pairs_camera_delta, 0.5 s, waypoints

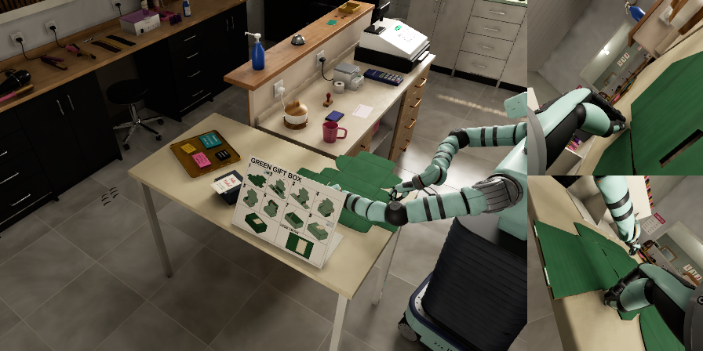R 560 110 1750, -23 72 65, -97 -24 -8, 0, tips 13 34 105, 18 41 105, 4 41 105. L 152 62 1821, -47 36 81, 64 77 3, 0, tips 12 -35 104, 18 -42 105, 4 -41 105. Base. Camera 2113, -2 -76 -65

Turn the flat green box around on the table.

R: position x=-2 y=+3 z=+3 rotation rx=+0.1 ry=+0.2 rz=-0.2 thumb thumb_x=+2 thumb_y=+21 thumb_z=-10 index index_x=-1 index_y=-13 index_z=-6 middle middle_x=+1 middle_y=-6 middle_z=-4 | L: position x=-1 y=+1 z=+2 rotation rx=-0.5 ry=-0.6 rz=-0.5 thumb thumb_x=+2 thumb_y=-6 thumb_z=-2 index index_x=+0 index_y=+4 index_z=-2 middle middle_x=+0 middle_y=+1 middle_z=+0 | base forward=+0 left=+0 turn_left=+0.0
